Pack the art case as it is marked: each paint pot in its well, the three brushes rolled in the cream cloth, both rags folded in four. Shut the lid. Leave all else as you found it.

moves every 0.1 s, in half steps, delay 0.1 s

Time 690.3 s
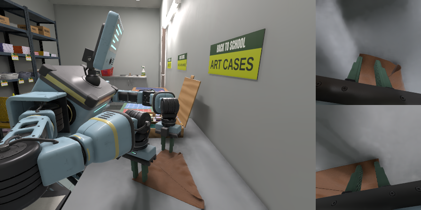C513 R485599377503600505413500549029e436547313 L513599425498600497587500451029e489550500

hold
R500502500 L500502500
R500504500 L500504500
R500506500 L500506500
R500506500 L500506500
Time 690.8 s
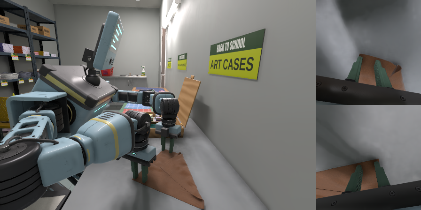C513 R485599377503600505413500549029e436548313 L513599425498600497587500451029e489550500

R500508500 L500508500
L500508500
R500506500501500501493 L500508500501500501493
hold
hold
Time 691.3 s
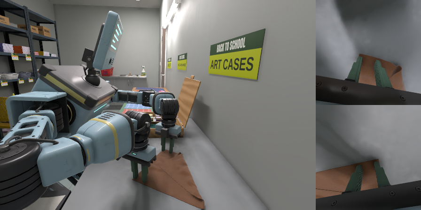C513 R485599377503600505413500549027e436548313 L513600425498600497587500451029e489551500

R500508500
R500508500499500501493 L500508500500500500493
R500506500
R500506500500500500500 L500506500501500501497
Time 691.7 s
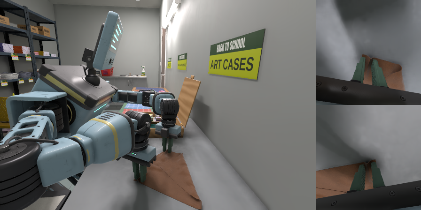C513 R484599377502600505413500549015e436548313 L513600425499600497587500451016e489551500

hold
R500508500500500500492 L500508500500500500494
R500506500500500500492 L500508500499500501494
R500506500500498500495 L500506500499500501495
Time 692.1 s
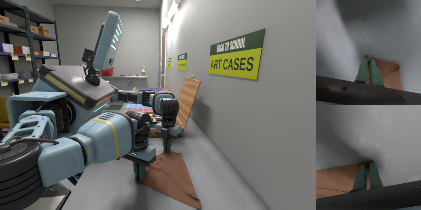C513 R485599377503600504413500549005e436548313 L513600425499600497587500451004e489550499

R500508500
L500508500501500501500
R500506500
hold
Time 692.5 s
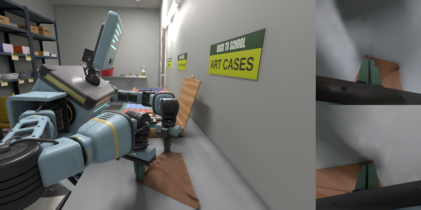C513 R484599377503600504413500549003e436548313 L513600425498600497587500451002e489551499

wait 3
R500502500 L500502500
R500496500 L500496500
R500486500501500501500 L500486500
R500474500 L499474501
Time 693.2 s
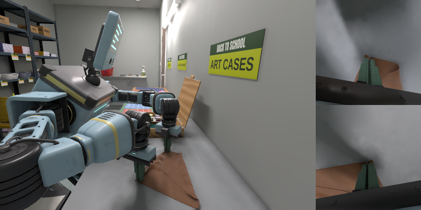C513 R484599377503600505413500549003e436548313 L513599425498600497587501451002e489550499

R501466501 L497466503499498499500
R501462504500498500500 L496462507499496499500
R501460507500494500500 L492458511500494500500
R501456507500490500500 L486456514501492501500
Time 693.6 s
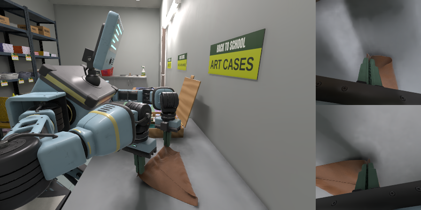C513 R485591377502600505412500548003e437546313 L512591426498600496588500453002e489547500

R501454507499488501500 L483454517500490500500
R503452508500490500500 L482454519500488500500
R502452510500490500500 L482454519500488500500e500472520
R500454508500488500500 L480454517500488500500e500470517
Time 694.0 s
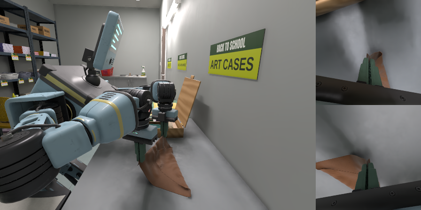C513 R485581379502600505409500540003e440543315 L508581430499600496592500460002e490543504

R499456510500486500500e511478508 L476456519501488501500e497460523
R499458513500486500500 L473460519501488501500e496458524
R496460513500486500500 L471460519500486500500e496462524
R496462513501486501500 L469462520500484500500e495470523
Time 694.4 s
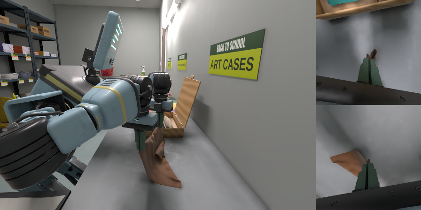C513 R485571381501600505405500531003e442538317 L503571434499600497595500469002e489534509

R496462513500486500500 L469460520500486500500e493464524
R496462513500484500500 L468462519500486500500e490458524
R496460513500484500500 L468462519501484501500e489460523
R496462513500486500500 L469462520501484501500
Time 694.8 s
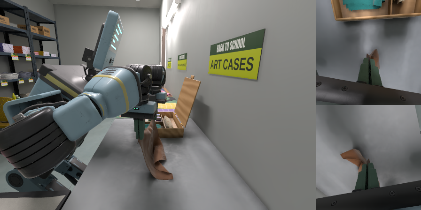C513 R484562384500600506402499520003e445534319 L496563438500600496598500480002e488526514

R496464513500486500500 L469464517500486500500
R494464511500486500500 L469466517500488500500
R492466511500488500500 L469466515500490500500
R490470510500490500500 L469468512500490500500
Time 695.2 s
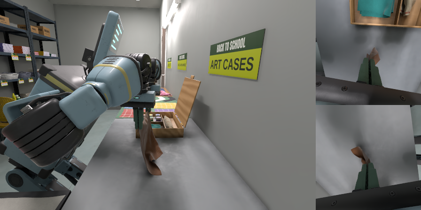C513 R483554387500600506400499509003e448531321 L489555442500600496600500490002e486520518

R490472510500490500500 L470470510500488500500
R489470509500490500500 L470472510501490501500
R489470509500490500500 L470472510500490500500
R487472510500490500500 L470470510500490500500
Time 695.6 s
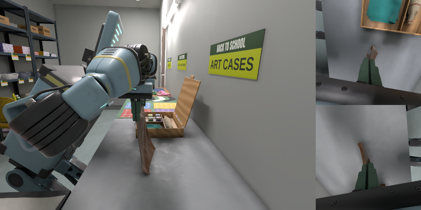C513 R480547389500600506400500502003e450527324 L482548445500600497600500498002e484516520

R490472510500490500500 L473472510500490500500
R492474509500492500500 L475476509500492500500
R493480507500494500500e500484506 L480480506500494500500
R496488504500496500500 L487488504501496501500
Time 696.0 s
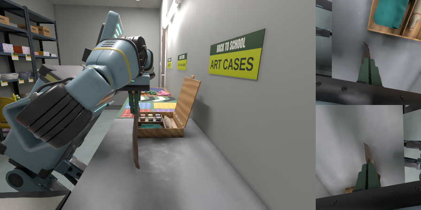C513 R478541391499600505400500495003e451524326 L476542447501600496600500505002e482512521

R499494501 L494494503
hold
R500500500 L500500500
hold
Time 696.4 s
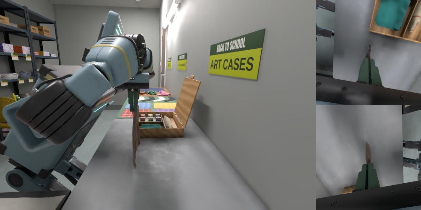C513 R478540391499600506400500494003e451523326 L475541447500600497600500506002e481510521

hold
hold
hold
hold
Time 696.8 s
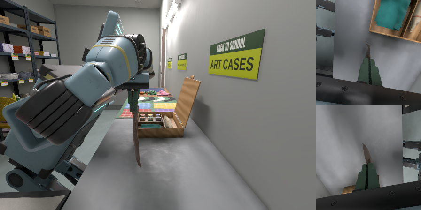C513 R478540391499600506400500494003e451523326 L475541447500600497600500506002e481510521

hold
hold
hold
R500500500500498500500
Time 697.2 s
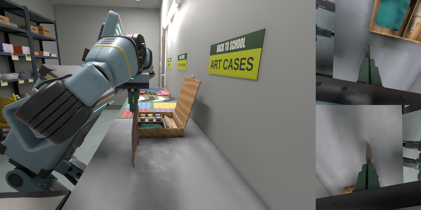C513 R478540391499600506400500494003e451523326 L475541447500600497600500506002e481510521

hold
L500500500499498499500
hold
hold
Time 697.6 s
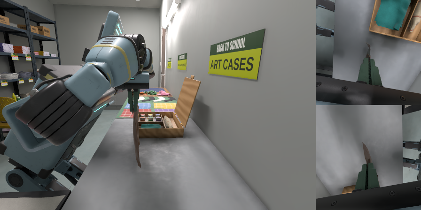C513 R478540391499600506400500493003e451523326 L475541447500600496600500507002e481510521

hold
hold
hold
R501504501 L503504500
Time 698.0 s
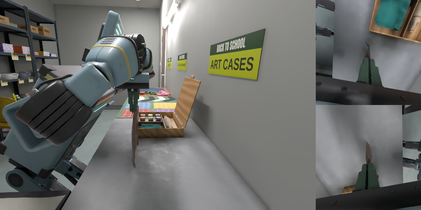C513 R478540391499600506400500493003e451523326 L475541447500600496600500507002e481510522

R504508501 L504508501
R507514501 L507512501
R511518503 L513516501e501504507
R517518505 L520518503
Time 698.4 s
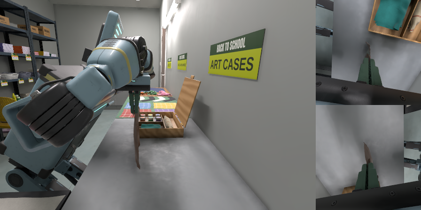C513 R479543392499600505400500493003e452524326 L477543447500600496600500507002e482511522

R523516505e504498504 L524516504
R528516505e500492503 L528516505
R530514504e503492506 L530516504
R533514504 L531516502
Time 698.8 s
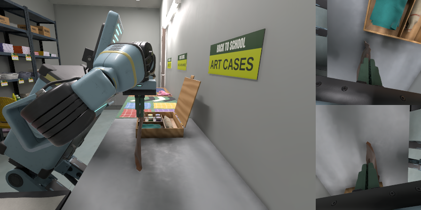C513 R484546393499600506400499493003e452524327 L482547448500600496600500507002e483514524

R533516504 L533514504499500501500
R533518504499498501500 L533516504
R534516502500498503500 L534516502500500503500
R533518501500500503500 L534516502501500504500
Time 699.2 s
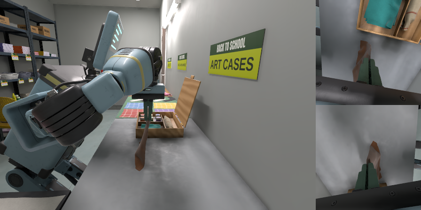C513 R491550394498600505400498492003e455525329 L489550449499600496600501507002e484517525

R533518501500500503500 L533518501500498503500
R533518501500500503500e511494514 L531520502500498503500
R531520502500500503500e506486511 L531520502500500503500
R531520502499500501500e509494511 L531520502500500503500
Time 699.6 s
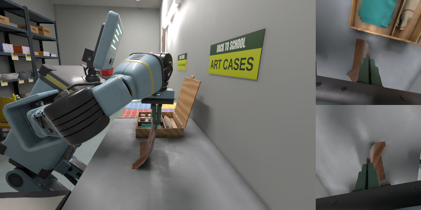C513 R499554394495600505400495493003e459526332 L496554450496600496600504507002e485521524

R531522502499500501500 L531520500500500503500
R531524502500500503500 L531522500499500504500
R531522500500500503500 L531522502
R530522501 L530522504
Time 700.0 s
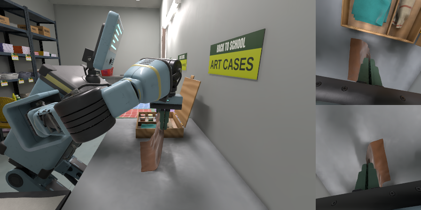C513 R506559395493600505400493493003e461526335 L503559450494600496600507507002e487525523

R528524503499500501500 L528522503499500501500e503506497
R528526503 L528526500
R528526503 L528526500
R527524501501500501500 L527526501501500501500
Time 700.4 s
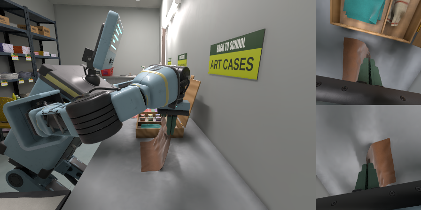C513 R512564395492600504401492493003e465528338 L510565450493600495599507507002e487527523

R525524500 L525524503
R524524501 L524524501
R523524503499500499500 L521524501
R520524503 L521522501499500499500
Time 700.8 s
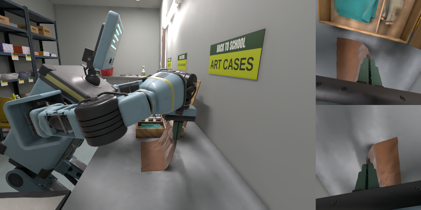C513 R518569395491599505401491493003e467531340 L515570451492600496599508507002e488530522

R517520500500500497500 L518520501500500497500
R513516498 L513516501
R508510500 L508510500
hold
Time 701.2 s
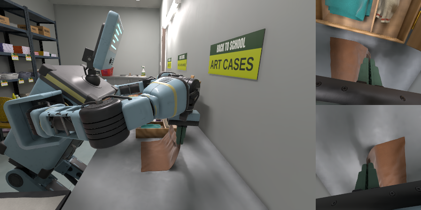C513 R521574395492600505401493493003e469533341 L519574451493600496600507507002e489533521

hold
hold
R496502499e497496497 L494500500
R491504497e491492492 L490502499
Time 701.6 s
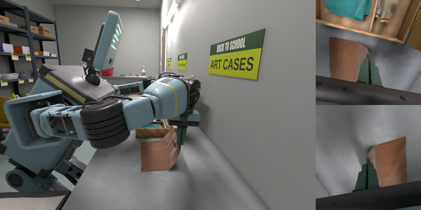C513 R521574396492600505401493493003e469533342 L519574451493600496600507507002e489533521

R482506496e489498486 L482506499e501506501
R476508496 L475508497e499496510
R472510495 L469510495e497498514
R467514496500498500500 L465514496
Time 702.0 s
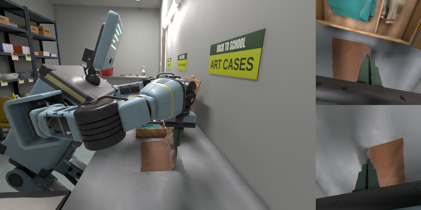C513 R517575395493600505400493493003e467533339 L514576450494600496600507507002e489533522

R467512496 L465512496500498500500
R467514496 L465514496
R467516496499498501500 L465516496499498501500
R467516496 L463516495
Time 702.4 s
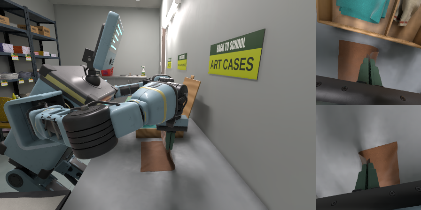C513 R510579394493600505401493492003e464535334 L506579449494600496599506508002e489535525

R467516496501498501500 L465516496501498501500
R467518496 L465518496
R469518495500498500500 L466518495500498500500
R470518496e483502483 L467518496e500504503
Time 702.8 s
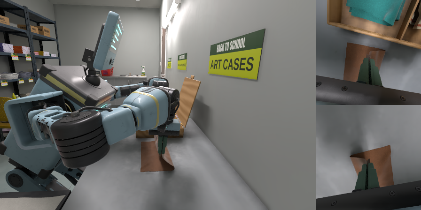C513 R502582393493600505401493491003e460537330 L498583448493600496599507509002e489537526

R472518497500498500500 L470518496e500500500
R473516496 L472518497
R473516496 L473516496
R475516497 L475516497500498500500
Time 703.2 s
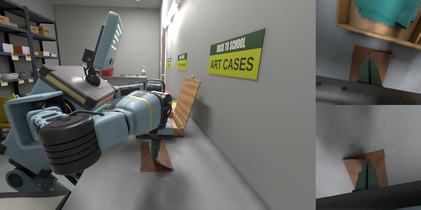C513 R496586392493600504401493490003e457539327 L492586447494600496599507510002e489538526

R477518497 L477518497
R484518499 L484518499
R493520499500500500500 L493520499
R499522499500500497500 L500522500500500497500
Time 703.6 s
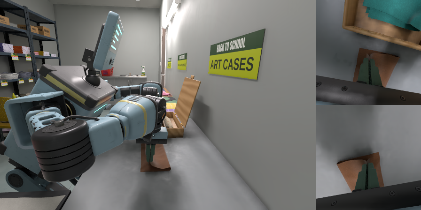C513 R492590391493600505401493490003e454540324 L488590447494600496599507510002e489540526

R504520499501500496500 L504520499501500496500
R506518500500500494500 L506518500500500494500
R506518500500500494500 L506518500500500494500
R507516501500500494500 L507516501500500494500
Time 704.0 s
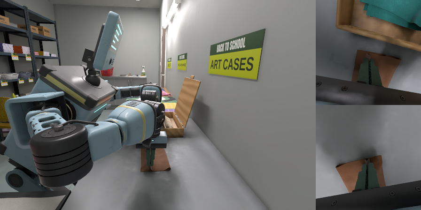C513 R493595391496600505401497490003e453543323 L488595447497600496599503510002e490542526

R506512500500500494500 L506510500500500494500
R503506500 L504506501
hold
R501502501 L500502500
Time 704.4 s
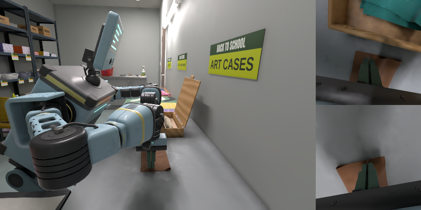C513 R494597391499600505400500490003e453544323 L489597447500600496599500510002e490543526

hold
R500502500
R499502499501498499500
Re496490499
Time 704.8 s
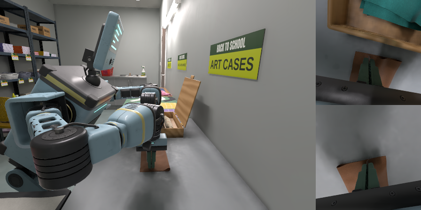C513 R494597392499600505401500490003e453544323 L489597447500600496599500510002e490543526

R500500500500500500500
hold
hold
hold
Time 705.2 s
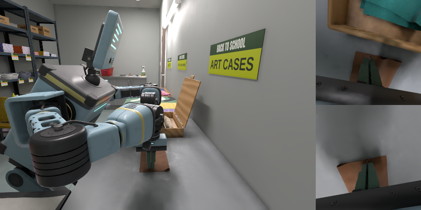C513 R494597392499600505401500490003e453543323 L489597447500600496599500510002e489542526

L500500500501500499500
R499500499500502500500
R496502499 L501504499500502500500
R494504500500502500500 L501504499500504500500
R494504500500504500500 L500504500
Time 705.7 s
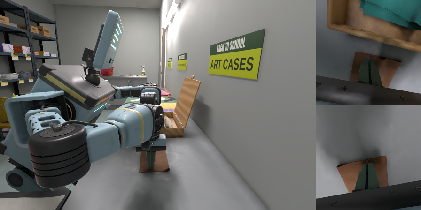C513 R493597391500600505400500491003e452543323 L490597447500600496600500509002e490543526

R494502497500504500500 L500504500500502500500
R496502499 L500504500500502500500
R497502500500502500500 L500504500
hold
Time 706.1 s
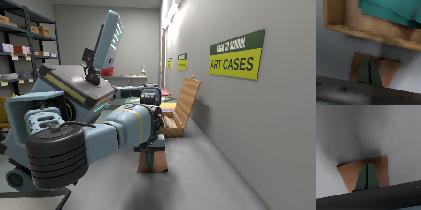C513 R492597391500600505400500493003e452543322 L490598447501600496600500507002e490543526

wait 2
R500502500
L500502500
R500502500
R500504500
L500502500
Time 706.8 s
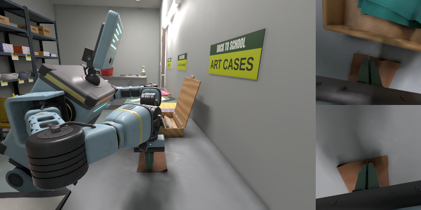C513 R492598391500600505400500494003e452543322 L490598447501600496600500507002e490543526

hold
R497502500500500500511 L496502499500502500511
R492502500 L493502499
R490502499500500500515 L492502500500500500513
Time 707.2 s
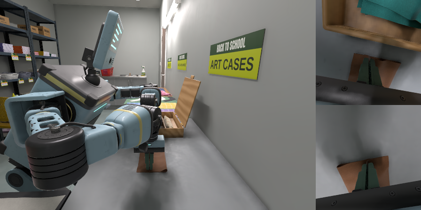C513 R491598391500600505400500494011e452543322 L489599447500600496600500506013e490543526

R492500500 L492500500
R494500500500500500506 L494500500500500500506
R494500500 L494500500
R494500500500500500505 L494500500500500500505
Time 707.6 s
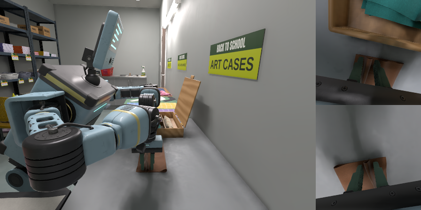C513 R490598391500600505400500494025e451543322 L488599447500600496600500507025e490543526

L496500499
R497498500 L499498499
R499496499
L500498500
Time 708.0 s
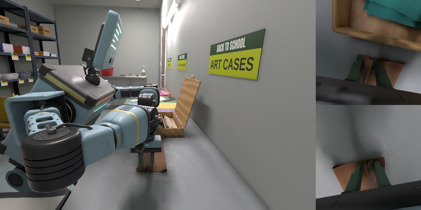C513 R489598391500600505400500494030e451543321 L487599447500600496600500507030e490543525

hold
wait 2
R500498500 L500498500
R501496501500500500486 L500496500500500500486
R501494501 L500492500
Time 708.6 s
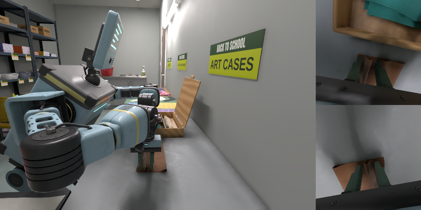C513 R489598391500600505400500494030e450543321 L487598447500600496600500507030e490543525

R501492501 L500492500
R503494503501498501500
R504498501 L501498499
R503502500500500500500 L503500497
